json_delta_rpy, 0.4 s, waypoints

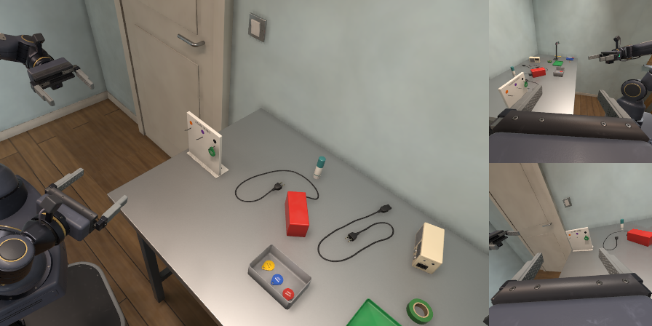R 304 -244 1158, 85 51 -17, 46 -85 -23, 110. L 357 124 1178, 22 -95 -20, -97 -23 1, 110. Base. Camera 237 -820 1774, 45 54 -71, 81 -58 7

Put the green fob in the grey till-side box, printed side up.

{"right": {"position": {"x": 0.1, "y": 0.1, "z": 0.0}}, "left": {"position": {"x": 0.2, "y": 0.1, "z": -0.1}}, "base": {"forward": -9.5, "left": -55.2, "turn_left": 5.8}}
